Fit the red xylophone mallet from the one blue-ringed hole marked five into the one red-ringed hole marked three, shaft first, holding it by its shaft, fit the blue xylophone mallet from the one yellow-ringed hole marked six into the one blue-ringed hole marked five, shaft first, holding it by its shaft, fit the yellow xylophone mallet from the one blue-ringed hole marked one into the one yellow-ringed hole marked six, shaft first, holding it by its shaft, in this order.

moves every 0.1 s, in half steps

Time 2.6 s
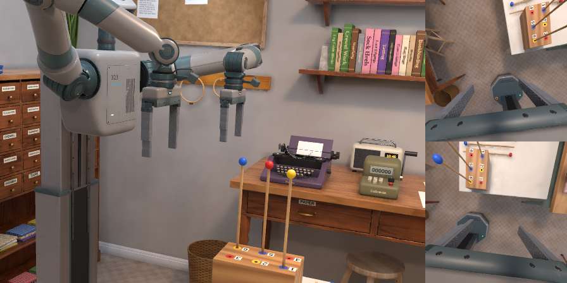C511 R468573577500600500459500409128e393467561 L520580682500600500459500409128e537507765

R498498501 L498498501
hold
R497496500
R494494495499502498500 L498498504
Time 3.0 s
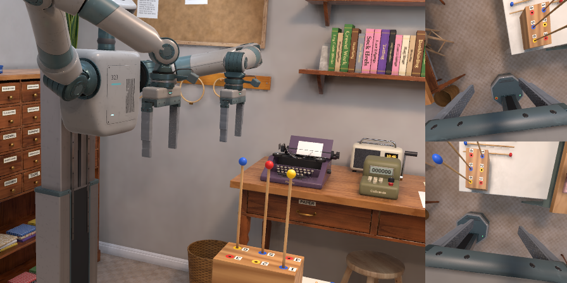C511 R468573577500600500459500409128e393467561 L520580682500600500459500409128e537507765

R490492490
R485490484498504497500
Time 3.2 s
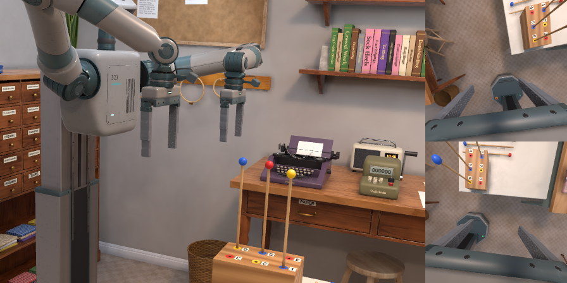C511 R467572576500600500458500409128e392467560 L520580682500600500459500409128e537507765

R480488477498504497500
R477484473496506495500
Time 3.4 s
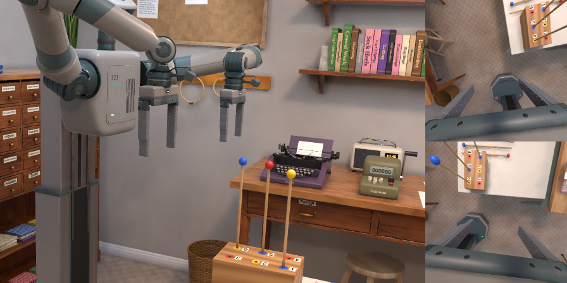C511 R466571575501600499457500409128e389468560 L520580682500600500459500409128e536507766

R472484466496508495500
R469482463495508494500e452506496
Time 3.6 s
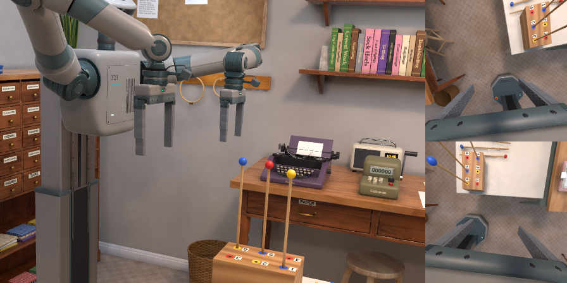C511 R465571573502600499456500410128e385468559 L520580682500600500459500409128e536507766

R466482458495508494500e446508496
R460482458495510494500e441512495
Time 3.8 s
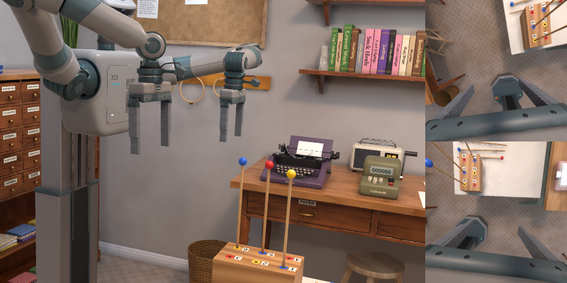C511 R462569569504600497454500411128e381469559 L520580682500600500459500409128e536507766

R456482456497510492500e434518493
R455484454497510492500
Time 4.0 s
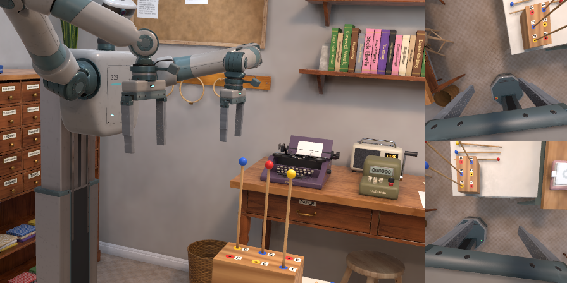C511 R460568566506600497452500412128e375470558 L520580682500600500459500409128e536507766

R453488455498510491500
R452492456498510491500 L498500501
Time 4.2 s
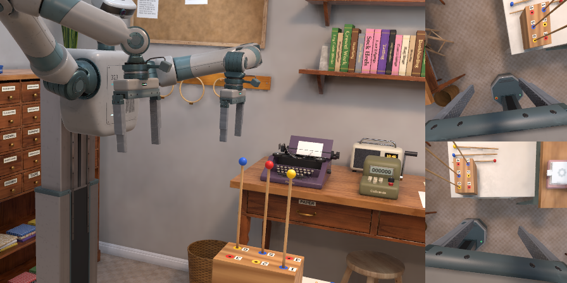C511 R455567561509600496449501414128e368473558 L520580682500600500459500409128e536507766

R451496459498510491500
R452500464498510491500
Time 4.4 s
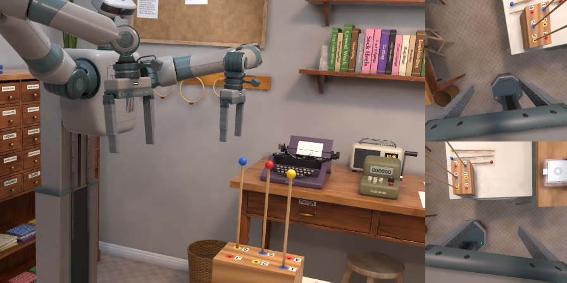C511 R452567558511599495447502415128e362476557 L520580682500600500459500409128e537507766

R453504468500510490500
R457510473500508490500
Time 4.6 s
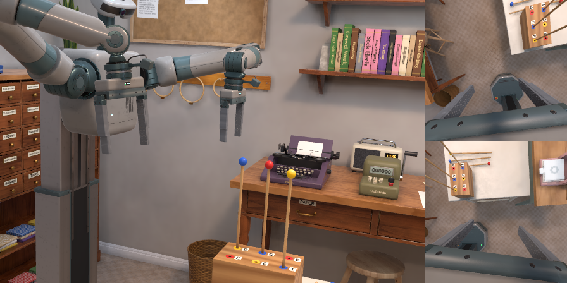C511 R448567555514599495445504417128e355480556 L520580682500600500459500409128e537507765

R462514476501506489500e436572486
R468518482503504490500e444580483
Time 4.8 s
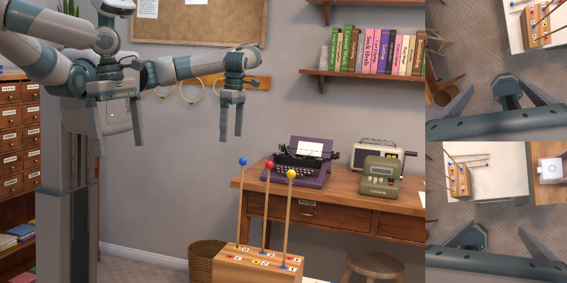C511 R445568553517598495443506418128e349486555 L520580682500600500459500409128e537507765

R474524489504504489500e451588482
R484528495504502489500e458590482
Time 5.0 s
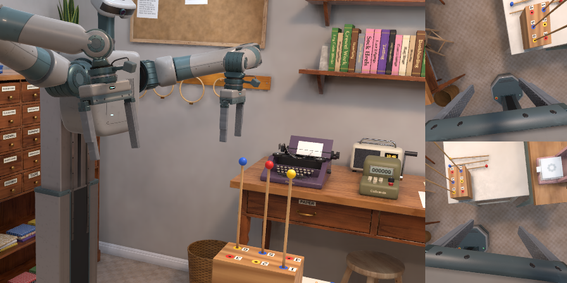C511 R443570551520598496443509419128e345493554 L520580682500600500459500409128e537507766

R491530502504500489500e468592482
R500530507503496490500e479594479
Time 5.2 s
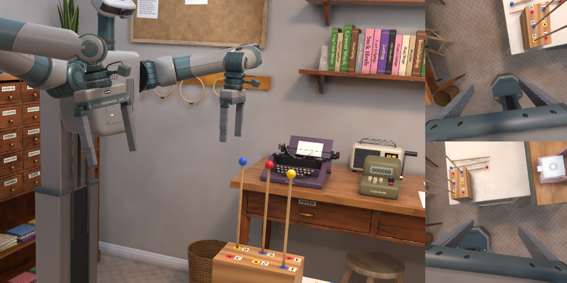C511 R442572551523597498443512419128e341500552 L520580682500600500459500409128e537507766

R511530514501494489500e490598477
R520530520501492489500e499602476
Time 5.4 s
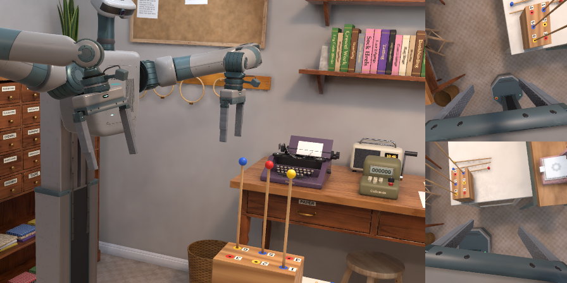C511 R442574551525597498444513418128e340507551 L520580682500600500459500409128e537507766

R528528524501490489500e513602475
R538526529501488489500e522604473
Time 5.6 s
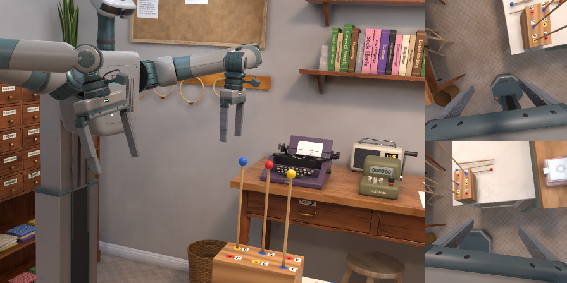C511 R444577553529596500446516417128e339514549 L520580682500600500459500409128e537507766

R546522533500486490500e537600472
R554518537499484488500e547594472
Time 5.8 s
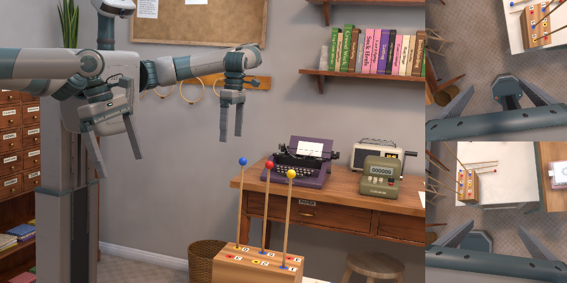C511 R448579555532595501450518415128e341521548 L520580682500600500459500409128e537507766

R558512539497484490500e553590474
R561506544497482490500e560580477 Le500502497
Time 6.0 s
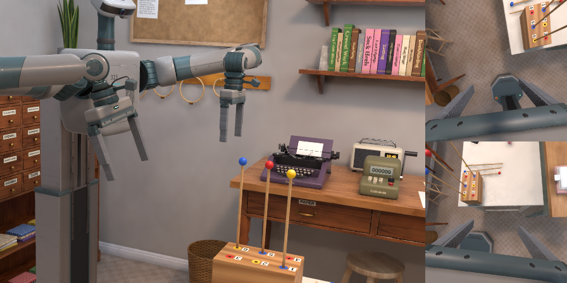C511 R451580557534594502453519414128e345528546 L520580682500600500459500409128e537507766

R564500544494482489500e570570476
R568496546493480490500e573562477
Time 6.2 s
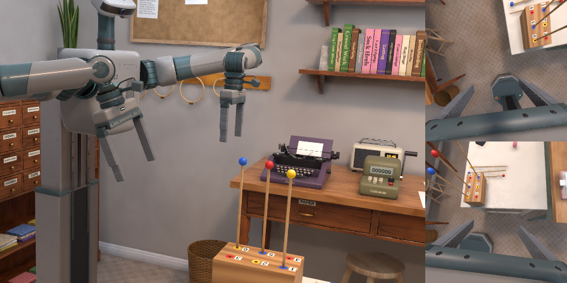C511 R456581560537593503458519411128e349533544 L520580682500600500459500409128e537507765

R571490549491478489500e580550479
R569486548490480490500e581538481
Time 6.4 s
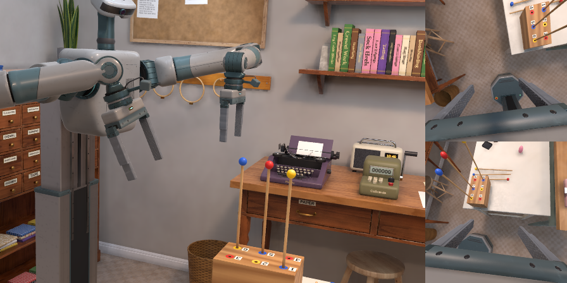C511 R461581563538592503463519409128e355538542 L520580682500600500459500409128e537507765

R566482547490480490500e581530484
R561478547488480491500e580522486
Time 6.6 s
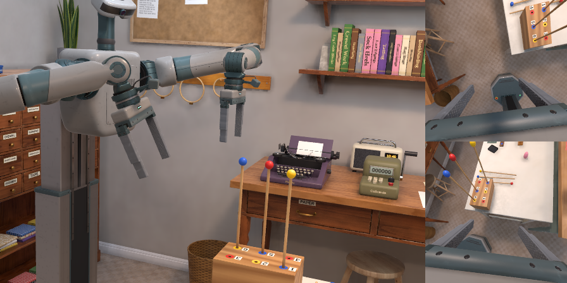C511 R466580566541591503468517407128e361540541 L520580682500600500459500409128e537507765

R558476546488482491500e580516489
R554476544487482493500e576508490
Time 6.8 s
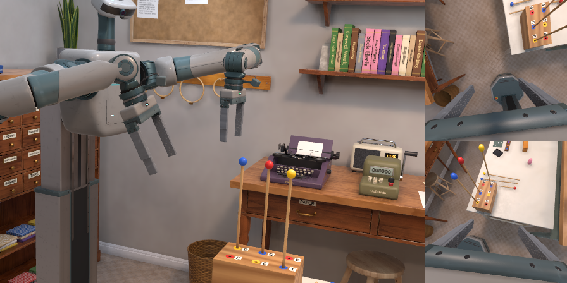C511 R472578571543590502475514404128e367541540 L520580682500600500459500409128e537507765

R552474541487484493500e571506491
R549472538487484493500e568498493
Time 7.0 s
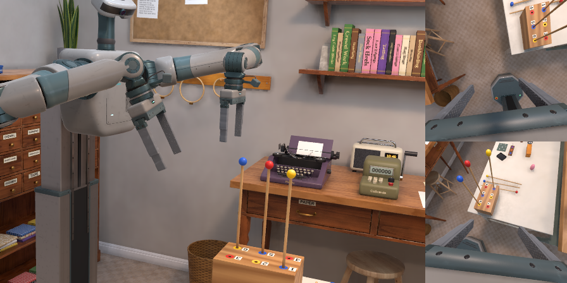C511 R476577574545590501480511403128e373542539 L520580682500600500459500409128e537507765

R544472534487486493500e562496495
R538474534488486494500e562492498
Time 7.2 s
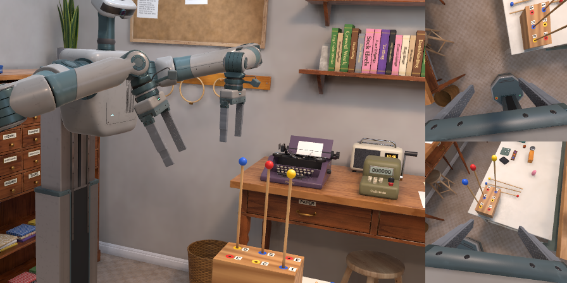C511 R480575576546589500484508402128e378541539 L520580682500600500459500409128e537507765

R533476530488488494500e554492499
R528478527489490496500e550492499
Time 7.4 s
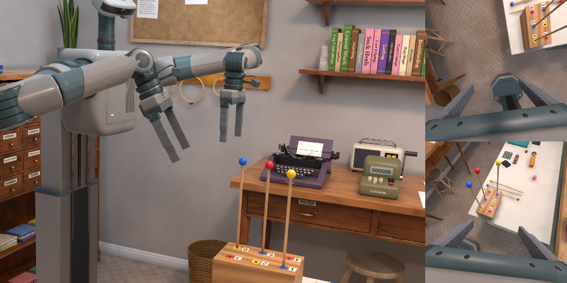C511 R483573578547588499487506401128e382541539 L520580682500600500459500409128e537507765

R524480525492492496500e540490500
R519482521492494496500
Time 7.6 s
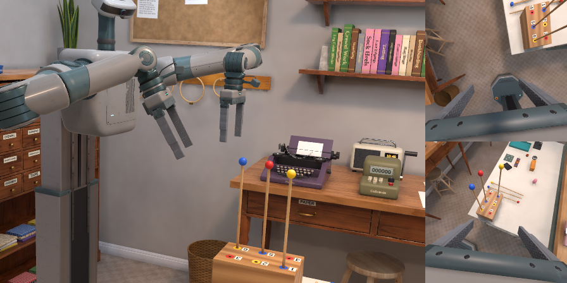C511 R485571580548587497490503401128e385540539 L520580682500600500459500409128e537507765

R515486516495494496500
R510488513
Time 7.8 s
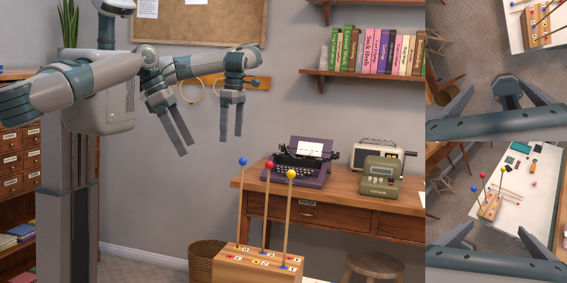C511 R486571581549587497491501400128e387539539 L520580682500600500459500409128e537507765

hold
hold
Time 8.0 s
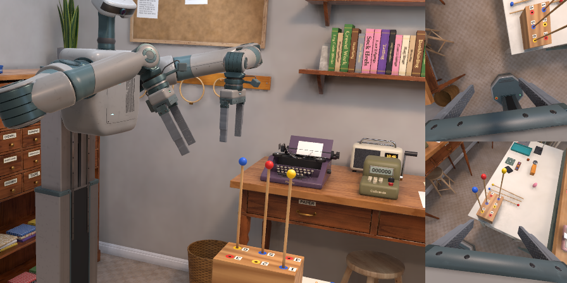C511 R487570582550587497492501400128e388539539 L520580682500600500459500409128e537507765

hold
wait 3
R498496507
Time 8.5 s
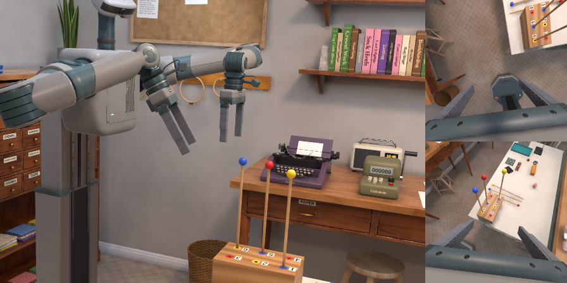C511 R488570582550587497492501400128e388539539 L520580682500600500459500409128e537507765

hold
hold
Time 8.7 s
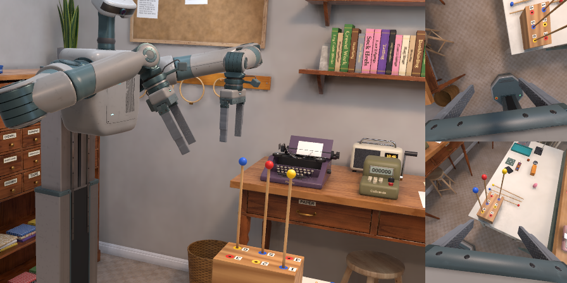C511 R487569582550587497492501400128e388539539 L520580682500600500459500409128e537507765

hold
hold
R521496511497500500460
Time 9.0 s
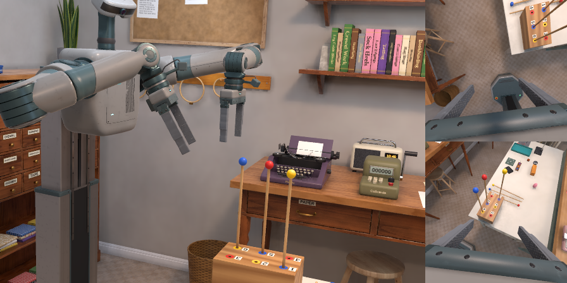C511 R487569583550587497492501400128e388539539 L520580682500600500459500409128e537507765

R549494521497500500460
R587492534497500500460
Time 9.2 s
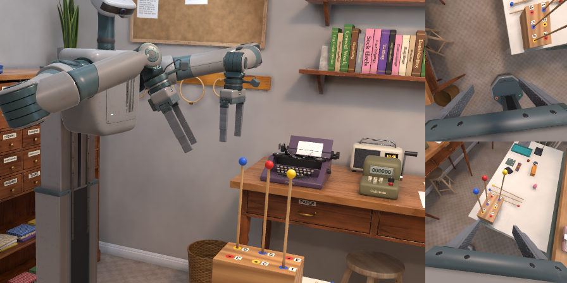C511 R489569583550587497492500400095e392539539 L520580682500600500459500409128e537507765

R616490542500500500460
R633488549500500500460
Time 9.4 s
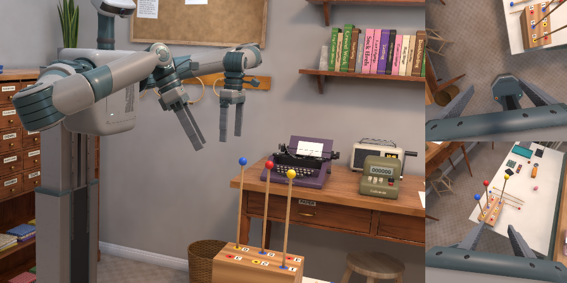C511 R498569586550587496493500400052e402540540 L520580682500600500459500409128e537507765

R640488551500500500487e653498542
R641490553499500498500
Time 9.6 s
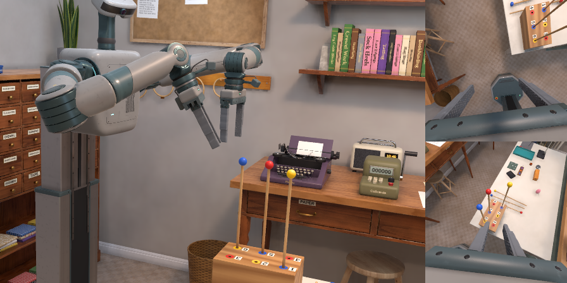C511 R509568590549587497493500400039e414541543 L520580682500600500459500409128e537507765

R639494550
R632506545
